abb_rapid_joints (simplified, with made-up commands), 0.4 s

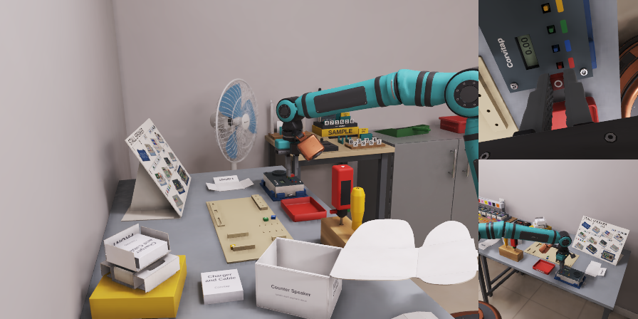R joints 55 11 91 0 77 -141, 471 -579 89, 0 0 -100, -100 7 0, 13. Camera 998 720 515, -24 -94 -26, -96 26 -4
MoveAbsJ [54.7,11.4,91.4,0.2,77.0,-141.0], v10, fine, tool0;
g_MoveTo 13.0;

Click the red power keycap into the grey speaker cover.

MoveAbsJ [55.0,11.5,91.2,-0.1,77.2,-141.1], v20, fine, tool0;
g_MoveTo 0.4;
